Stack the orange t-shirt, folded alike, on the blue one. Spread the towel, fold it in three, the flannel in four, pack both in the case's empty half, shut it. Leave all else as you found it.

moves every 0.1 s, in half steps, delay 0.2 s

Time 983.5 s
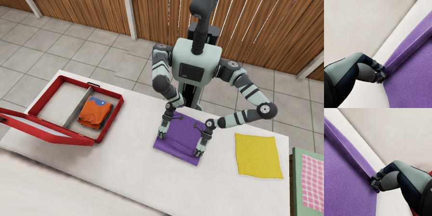C561 R508764345485592464464461415001t513528605i518541605m504542606r490539602e505673383 L559764318483592465539539583003t514472606i521456606m505456607r489460604e635686351

R498500499512498496500t500485500i500522501m500523500r498528501 L500500500513500494500t499514499i498480500m498480499r500475499e500496500
R500500500513498494500t500481500i500521500m500520500r500520500 L500502500513500494500t500517499i499478499m499482498r500481499
R500500500513498494500t499484500i500517498m500515499r501509499 L500502500513500494500t500516500i498480498m500486499r502491498
R499502502513498494500t500493499i500508498r501504498 L498500499513500494500t500507500i499491499m500493499r501494499
R500502500515498494500i500503500r501503499 L500502500513498494500i500498500m500497500
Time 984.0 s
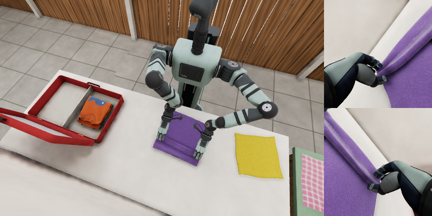C561 R508764345489596475464472411037t513513605i518563606m503564606r489564603e496668385 L559764318488596475541527587038t513486604i518435606m503436605r489437603e634684351

R500500500515498494500m500501500 L500502500513500494500r500497500
R498500499513498494500 L498502499513500494500i500501500
R498502499513500494500 L498500499513500494500
R498502499513500494500 L497500501513500494500
R500502500513498494500 L500502500513500494500
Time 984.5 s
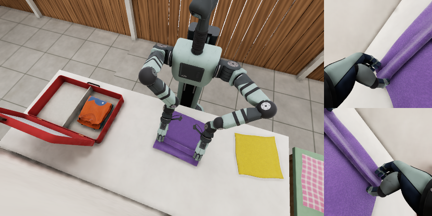C561 R508764345495599487464486408042t513512604i518567606m503567605r490567602e488664388 L559764318494599487542514590042t513488605i518433605m503433605r489433602e631681350

R500500500512498496500 L500502500513500494500
R500502500514498496500 L497502501513500494500e487498496
R500502500512498496500 L497502501513500494500
R499502502508500496500
L500500500503500499500
